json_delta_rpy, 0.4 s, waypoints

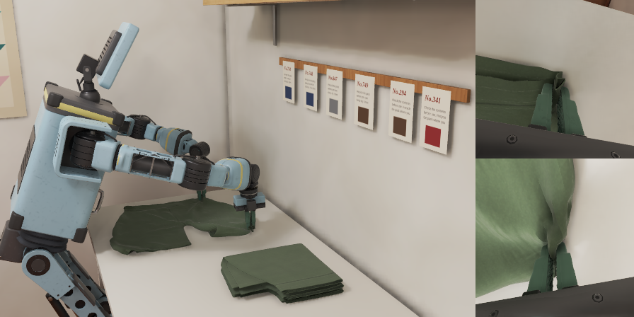R 616 -169 798, 3 0 -100, 99 -14 3, 7. L 546 234 795, 0 0 -100, 100 1 0, 9. Base. Camera -84 -1976 1589, 33 91 -26, 94 -35 -3

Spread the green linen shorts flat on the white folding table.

{"right": {"position": {"x": -1.3, "y": -1.3, "z": -0.1}, "rotation": {"roll": 0.0, "pitch": 0.7, "yaw": 0.0}, "grip": 0.04}, "left": {"position": {"x": -0.5, "y": 0.2, "z": -0.9}, "rotation": {"roll": 0.0, "pitch": 0.2, "yaw": 0.0}, "grip": 0.06}}
